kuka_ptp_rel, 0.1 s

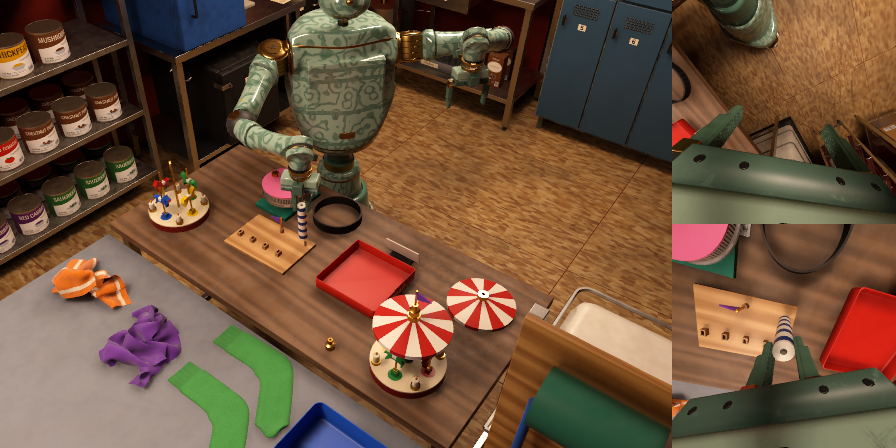R joints 74 31 -61 75 113 -127 104, 558 -232 172, -1 0 -100, 38 92 0, 27. L joints 118 79 -88 125 161 -137 101, 327 358 341, 0 0 -100, 0 100 0, 110. Torso joints 399. Base. Camera 1998 -425 1352, -74 15 -65, 20 98 1

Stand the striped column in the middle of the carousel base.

R: PTP_REL {A1 0.89, A2 3.60, A3 -0.32, A4 3.41, A5 3.18, A6 -1.29, A7 1.22}
R: GRIP(0.0)
